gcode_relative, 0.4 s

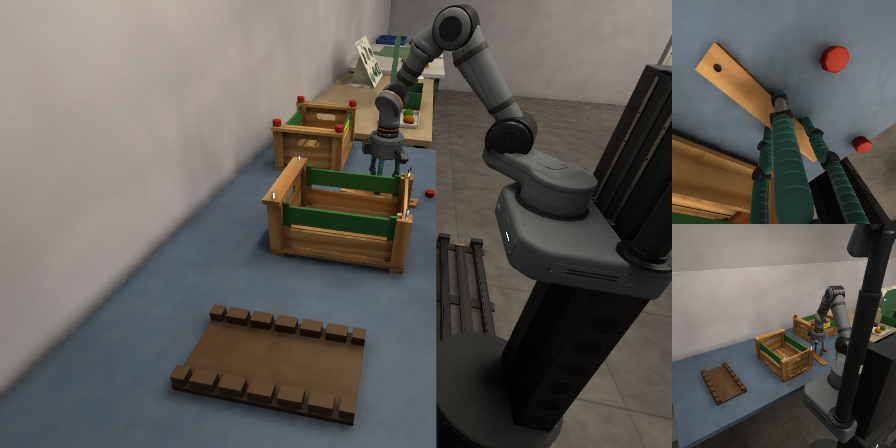R 467 -229 794, 1 -1 -100, -13 -99 0, 59. Base. Camera 398 798 1361, 17 -81 -56, -97 -22 3

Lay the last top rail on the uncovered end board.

G91 G1 X0.1 Y0.2 Z6.1 A0.0 B0.0 C0.7 S50.0
